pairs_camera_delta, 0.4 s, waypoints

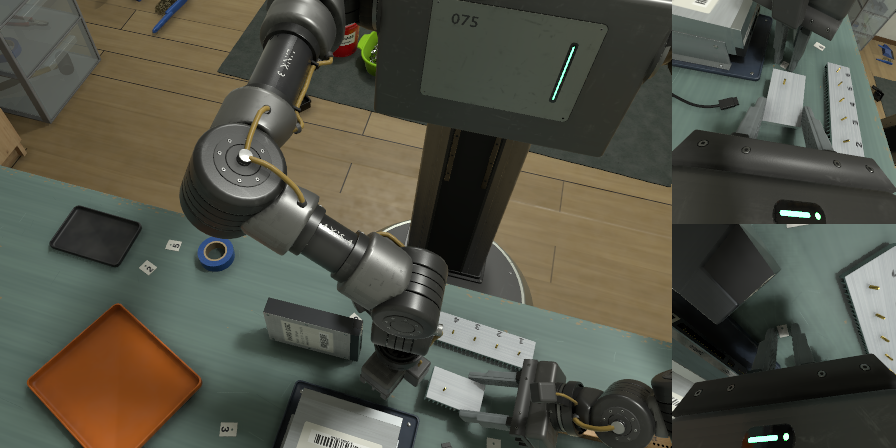R 87 237 913, 1 56 83, 64 -64 42, 21. L 203 254 875, -78 8 63, 35 -78 52, 49. Base. Camera 905, -1 -56 -83

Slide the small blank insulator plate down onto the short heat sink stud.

R: position x=+0 y=+2 z=+3 rotation rx=-0.1 ry=+0.2 rz=+0.2 | L: position x=+0 y=-1 z=+0 rotation rx=-0.2 ry=+0.3 rz=+0.4 grip=-9 | base forward=+0 left=+0 turn_left=+0.1
